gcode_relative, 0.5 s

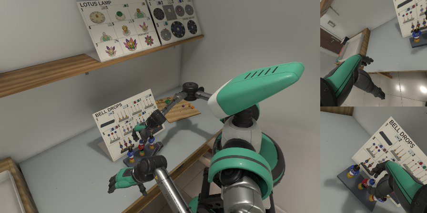R 521 -36 134, 1 1 -100, 97 -22 1, 33, tips 15 23 124, 24 71 125, 6 71 125, -10 41 63, -22 40 56. L 415 299 231, -1 0 -100, -100 0 1, 96, tips 15 12 123, 21 -106 124, 4 -106 125, -13 -107 122, -28 -104 102. Base. Camera 180 654 883, 26 -78 -56, -95 -31 0

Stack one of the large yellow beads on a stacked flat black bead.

T1 G91 G1 X-4.3 Y-16.7 Z37.3 A0.0 B0.0 C-1.0 S32.9
T1 M100 (ring) 0.1 -0.8 2.4
T1 M100 (little) -0.1 -0.1 2.5
